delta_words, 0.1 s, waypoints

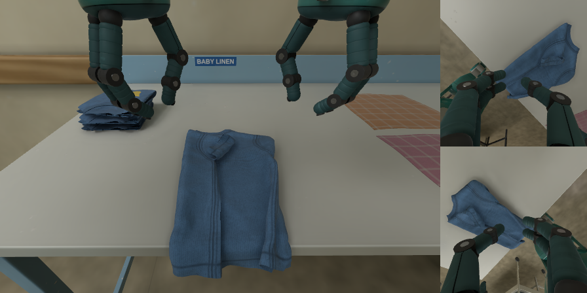R 121 95 259, -5 100 -3, 61 1 -79, 30, tips 0 -24 145, 12 23 147, -12 23 146. L -84 93 243, 6 100 -2, 62 -2 78, 25, tips 0 21 145, 12 -21 147, -12 -21 146. Base. Head 0 34. Camera 1057, 0 56 83, 100 0 0

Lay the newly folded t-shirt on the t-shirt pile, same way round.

R right 6 up 16 away 33 tipaway 1 ccw 8 tipright 2 open 1t500499500i500501500m500500500 L left 5 up 17 away 36 tipaway 1 cw 8 tipleft 1 open 1t500500500i500500500m500500500 B500499500 E500499
